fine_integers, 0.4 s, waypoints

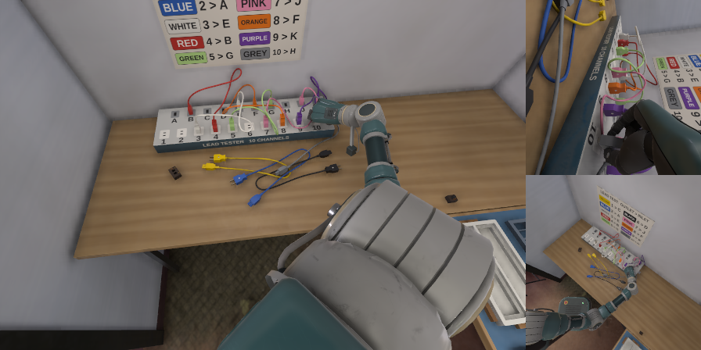R 424 -644 69, 54 -48 -69, 76 64 15, 4, tips 12 33 124, 18 60 126, 7 44 67, -10 41 59, -22 40 53. Base. Head -45 57. Camera 101 -55 693, 38 -38 -84, -71 -71 0
42448,-64357,6856,10544,20956,-2578,380,1194,3327,12401,1758,6021,12563,662,4391,6669,-974,4101,5923,-2156,3994,5325,0,0,0,-7826,10006

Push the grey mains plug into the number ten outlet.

42498,-64250,7086,10540,20958,-2625,2305,1484,2069,12398,1486,7260,12520,664,4455,7314,-973,4029,6609,-2117,3917,6005,-2,-4,-4,-7823,10006
